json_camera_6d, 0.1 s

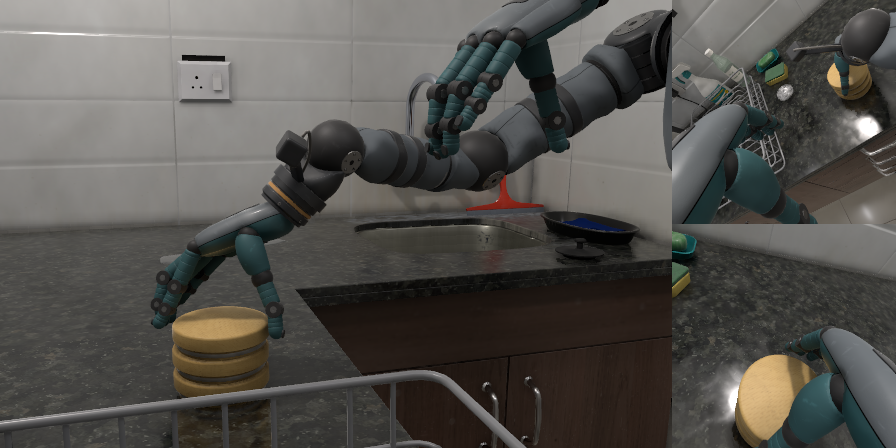R -125 103 650, -10 99 -12, -98 -7 20, 96, tips 15 -18 120, 21 107 124, 4 112 122, -13 112 119, -28 109 99. L 141 -72 539, 0 98 19, 96 -5 28, 96, tips 15 12 123, 21 -106 124, 4 -106 125, -13 -107 122, -28 -104 102. Camera 299, 0 -98 -19
{"right": {"position": [-0.125, 0.103, 0.650], "rotation": [-0.185, -0.136, -0.973, -0.978, -0.071, 0.196], "gripper": 0.096, "thumb": [0.015, -0.018, 0.120], "index": [0.021, 0.107, 0.124], "middle": [0.004, 0.112, 0.122], "ring": [-0.013, 0.112, 0.119], "little": [-0.028, 0.109, 0.099]}, "left": {"position": [0.141, -0.072, 0.539], "rotation": [-0.281, -0.182, 0.942, 0.960, -0.052, 0.276], "gripper": 0.096, "thumb": [0.015, 0.012, 0.123], "index": [0.021, -0.106, 0.124], "middle": [0.004, -0.106, 0.125], "ring": [-0.013, -0.107, 0.122], "little": [-0.028, -0.104, 0.102]}}

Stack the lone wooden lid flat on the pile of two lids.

{"right": {"position": [-0.124, 0.103, 0.650], "rotation": [-0.185, -0.136, -0.973, -0.978, -0.071, 0.196], "gripper": 0.096, "thumb": [0.015, -0.019, 0.120], "index": [0.021, 0.112, 0.121], "middle": [0.004, 0.112, 0.122], "ring": [-0.013, 0.112, 0.119], "little": [-0.028, 0.109, 0.099]}, "left": {"position": [0.141, -0.072, 0.539], "rotation": [-0.281, -0.182, 0.942, 0.960, -0.051, 0.276], "gripper": 0.096, "thumb": [0.015, 0.012, 0.123], "index": [0.021, -0.106, 0.124], "middle": [0.004, -0.106, 0.125], "ring": [-0.013, -0.107, 0.122], "little": [-0.028, -0.104, 0.102]}}
